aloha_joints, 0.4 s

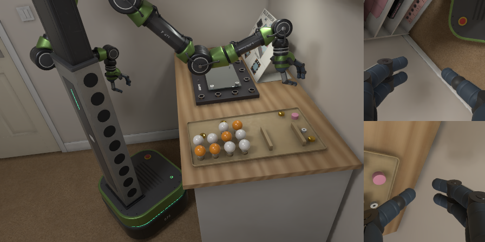R joints 39 33 78 -20 -112 -29, 561 -657 961, 44 -38 -82, 86 -9 50, 23, tips 0 -21 145, 12 19 146, -12 19 146. L joints -1 -51 131 0 -97 1, 164 219 790, 39 0 -92, -92 0 -39, 46, tips 0 32 145, 12 -31 147, -12 -30 147. Torso joints 641. Base. Camera -439 -1171 1594, 46 65 -61, 75 -65 -12
[-0.013, -0.896, 2.294, 0.004, -1.695, 0.012, 0.36, 0.000, 0.032, 0.145, 0.012, -0.031, 0.147, -0.012, -0.030, 0.147, 0.676, 0.579, 1.366, -0.351, -1.948, -0.505, 0.18, 0.000, -0.021, 0.145, 0.012, 0.019, 0.146, -0.012, 0.019, 0.146, 0.641, 0.000, 0.000, 0.000]

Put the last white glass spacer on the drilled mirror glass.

[-0.015, -0.896, 2.295, 0.004, -1.695, 0.013, 0.36, 0.000, 0.033, 0.146, 0.012, -0.031, 0.147, -0.012, -0.031, 0.146, 0.726, 0.713, 1.144, -0.595, -1.888, -0.994, 0.18, 0.000, -0.020, 0.145, 0.012, 0.019, 0.146, -0.012, 0.020, 0.147, 0.641, 0.000, 0.000, 0.000]
